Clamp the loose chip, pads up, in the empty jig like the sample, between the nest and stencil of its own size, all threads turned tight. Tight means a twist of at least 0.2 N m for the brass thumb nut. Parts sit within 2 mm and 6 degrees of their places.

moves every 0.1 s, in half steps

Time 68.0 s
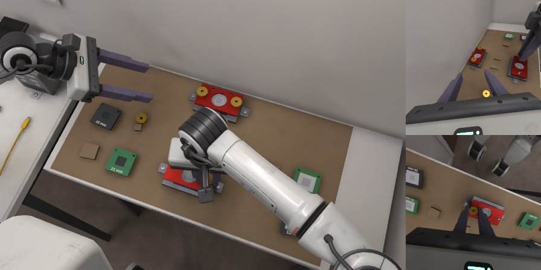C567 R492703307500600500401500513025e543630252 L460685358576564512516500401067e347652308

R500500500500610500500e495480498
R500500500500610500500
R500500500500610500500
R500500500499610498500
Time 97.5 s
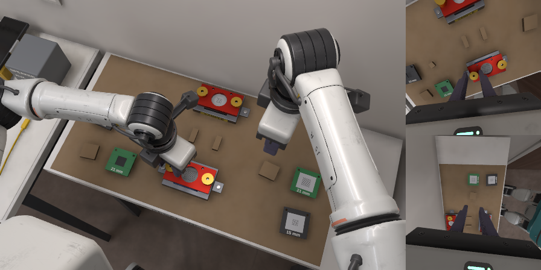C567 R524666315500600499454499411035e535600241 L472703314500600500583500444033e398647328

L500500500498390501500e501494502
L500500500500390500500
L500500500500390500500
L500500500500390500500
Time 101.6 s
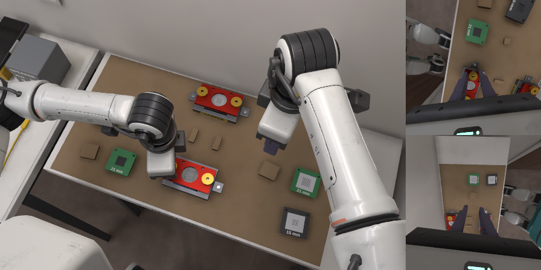C567 R524666315500600500454499411035e535600241 L472703314500600500495500600033e399649328

L500500500500492500500
L500500500500452500500
L500500500500412500500e500494500
L500500500500394500500
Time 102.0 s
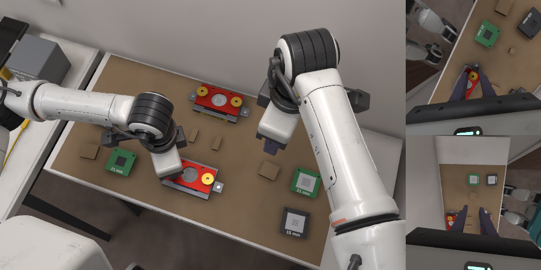C567 R524665315500600500454499411035e535600241 L472703314500600500461500592033e399649328

L500500500500390500500
L500500500500390500500
L500500500500390500500
L500500500500390500500
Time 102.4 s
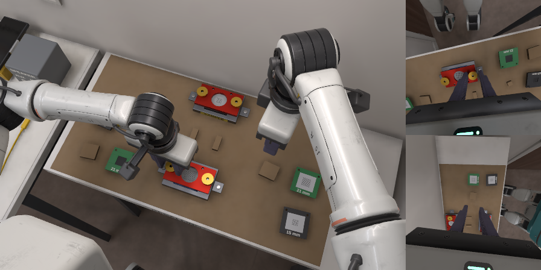C567 R524666315500600499454499411035e535600241 L472703314500600501405500531033e399649328

L500500500499390498500e500492500
L500500500499388498500
L500500500498388501500
L500500500498390501500
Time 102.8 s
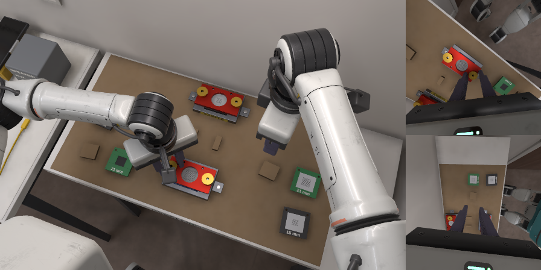C567 R524666315500600500454499411035e535600241 L472703315500600500409500458033e399648328

L500500500500390500500
L499500498500390500500
L500500500500390500500
L500500500500390500500
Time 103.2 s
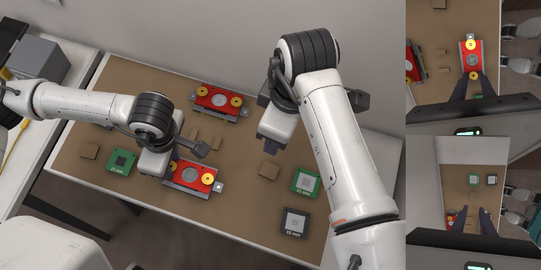C567 R524665315500600500454500411035e535600241 L472703314500600500482500402033e399648328

L500500500500390500500
L500500500500390500500
L500500500500390500500e498492501
L500500500500390500500
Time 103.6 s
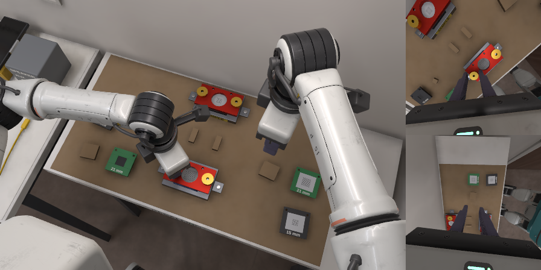C567 R524665315500600499454499411035e535600241 L472703314500600500562500421033e399647328

L500500500500390500500
L500500500500390500500
L500500500500390500500
L500500500500390500500
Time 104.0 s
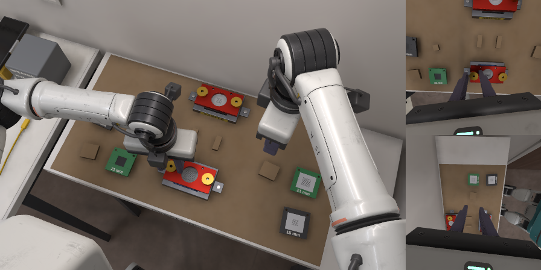C567 R524666315500600499454499411035e535600241 L472703314500600500600500494033e398647328

L500500500500390500500
L500500500500390500500
L500500500500396500480
L500500500500436500500e504492499
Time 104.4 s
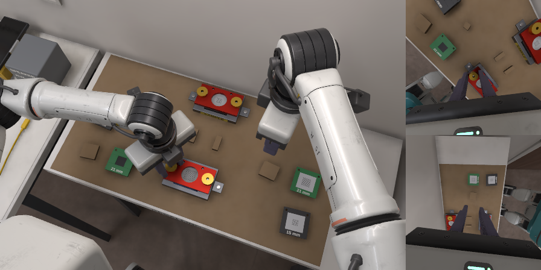C567 R524666315500600499454499411035e535600241 L472703314501600500571499570033e398647328

L500502500
L500500500500498500500
L500500500
hold
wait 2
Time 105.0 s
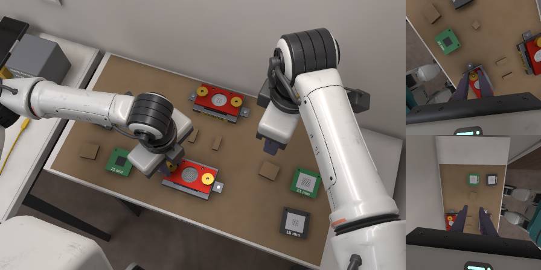C567 R524665315500600500454500411035e535600240 L472703314501600500565499576025e398646328

L500500500500546500500
L500500500500594500500
L500500500500610500500
L500500500500610500500
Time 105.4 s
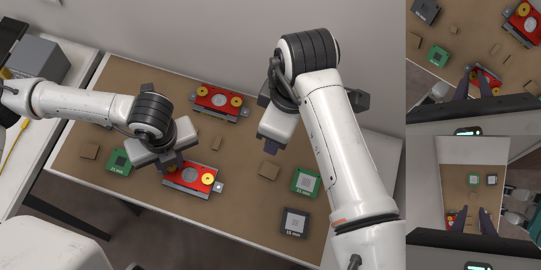C567 R524666315500600500454499411035e535600241 L472703315501600500592499539025e398647328

L499500498500610500500
L499500498500610500500
L497500499500610500500
L497500499500610500500
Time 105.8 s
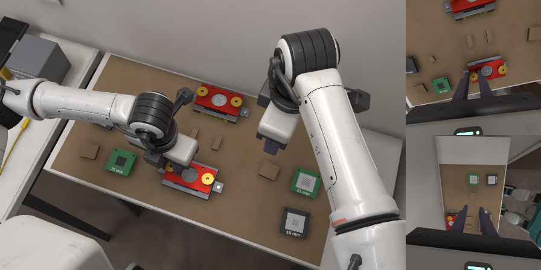C567 R524666315500600499454499411035e535600241 L472703314501600500585499448025e399648328

L497500499500612500500e498494501
L496500500500612500500
L496500500500610500500
L496500501501610502500
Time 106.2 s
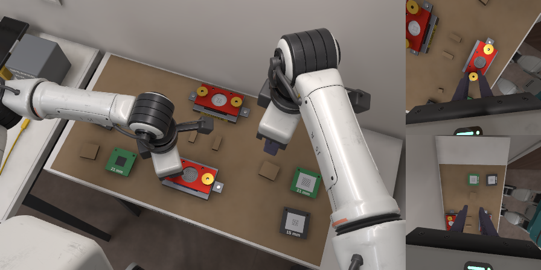C567 R524666315500600500454499411035e535600241 L472703314501600500517500401025e398647328

L496500501501610502500
L496500501500610500500
L496500501502610499500
L495500504503610501500
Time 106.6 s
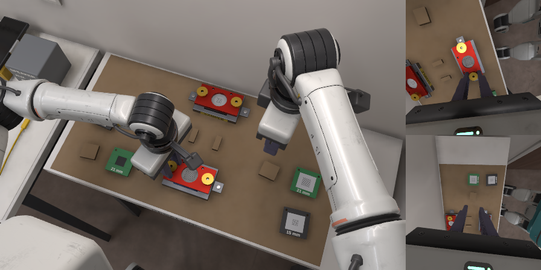C567 R524666315500600500454499411035e535600241 L472703314501600500437500422025e399648328

L497498503501610502500
L497498503501610502500
L498498501502610499500
L498498501502610499500
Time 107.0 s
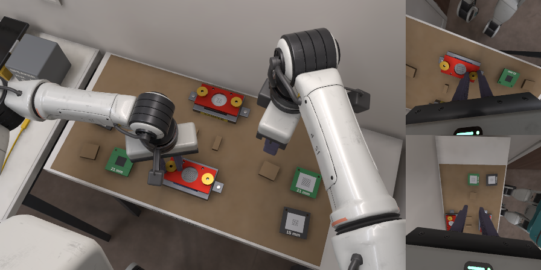C567 R524666315500600499454499411035e535600241 L472703314500600500401500486024e399649328

L498498501500610500500
L498498501500610500500
L498498501500610500500e500496500
L498498501500612500500
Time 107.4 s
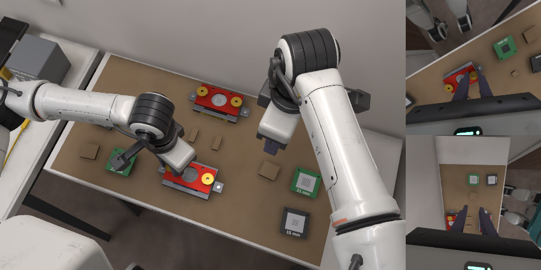C567 R524666315500600500454499411035e535600241 L472703314500600500431500572024e399649328

L498498501500612500500
L496498501500602500510
L496498501500562500509
hold
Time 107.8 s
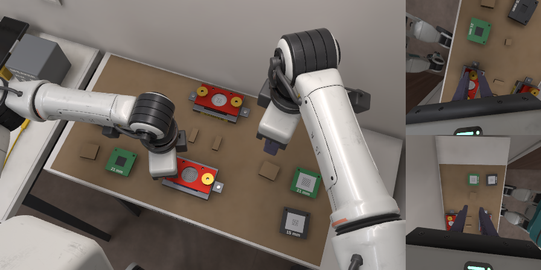C567 R524666315500600500454499411035e535600240 L472704314500600500494500600024e399649328

L496498501500502500500
hold
hold
L502500499500492500500
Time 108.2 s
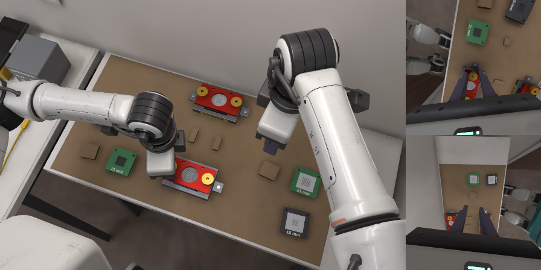C567 R524665315500600500454500411035e535600241 L471703314500600500495500600033e398649328

L502500499500452500500
L500500500500410500500
L500500500500394500500
L500500500500390500500e500494500
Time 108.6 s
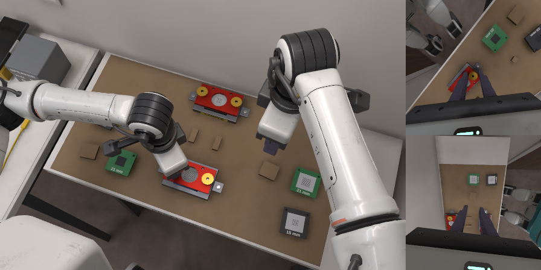C567 R524666315500600500454499411035e535600241 L472703314500600500442500582033e399649328

L500500500500390500500
L500500500500390500500
L500502500498388501500
L500500500498388501500
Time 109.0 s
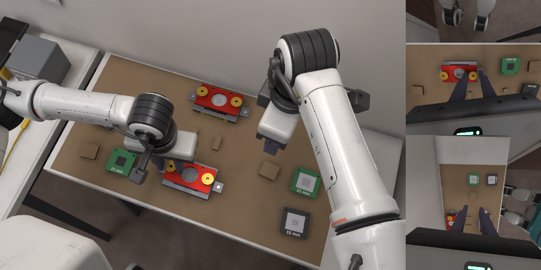C567 R524666315500600500454500411035e535600241 L472703314500600500400500510033e399649328

L500500500500390500500
L500500500500390500500e498490501
L500500500500390500500
L500498500500390500500
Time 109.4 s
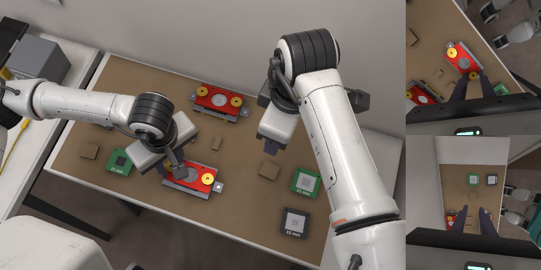C567 R524666315500600499453499411035e535600241 L472703314500600500427500432033e399647328

L500500500500390500500
L500500500500390500500
L500500500500388500500
L500500500500388500500
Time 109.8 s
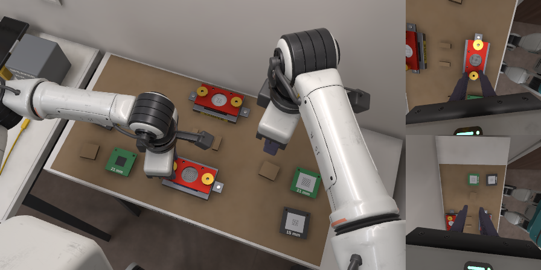C567 R524665315500600500454500411035e535600241 L472703314500600500504500400033e399647328

L500500500500390500500
L500500500500390500500
L500500500500390500500
L500500500500390500500
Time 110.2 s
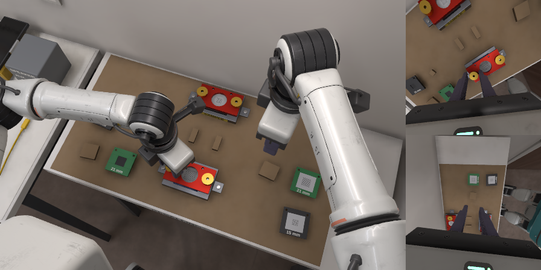C567 R524666315500600500454500411035e535600241 L472703314500600500578500437033e399647328

L500500500500390500500
L500500500500388500500e498494501
L500500500500388500500
L500500500500390500500
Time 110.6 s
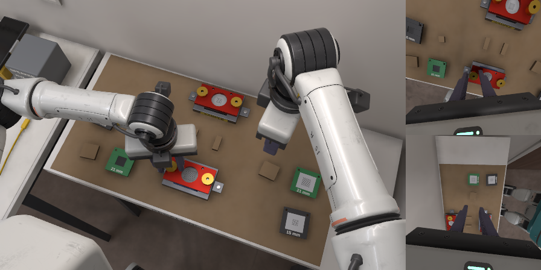C567 R524665315500600500454500411035e535600241 L472703314500600500600500507033e398647328

L500502500500390500500
L500500500500398500480
L500500500500436500500
hold
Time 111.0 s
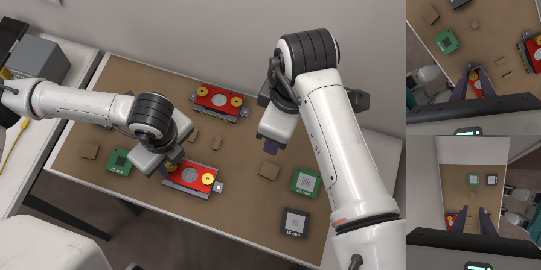C567 R524666315500600499454499411035e535600241 L472703314500600500566500575033e398647328

L500502500
L500502500500500500500
hold
hold
hold
